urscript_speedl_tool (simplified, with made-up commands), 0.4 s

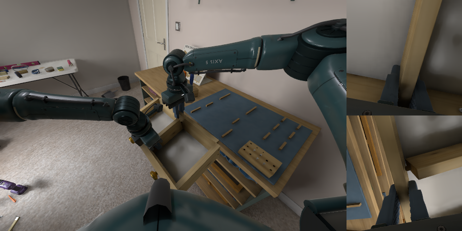R 24 326 368, 8 100 3, -79 8 -61, 15. L -63 393 266, 27 95 16, 61 -4 -79, 14. Base. Head -5 42. Camera 549, 0 67 74, 100 0 0

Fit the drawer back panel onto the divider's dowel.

right: speedl(in_tool([0.001, 0.004, 0.002, 0.07, -0.03, -0.01]), a=5)
right: rq_move(255)
left: speedl(in_tool([0.000, 0.000, 0.000, 0.00, 0.00, 0.00]), a=5)
left: rq_move(254)
set_base([0.000, 0.000, 0.000])
set_head([0.00, 0.00])
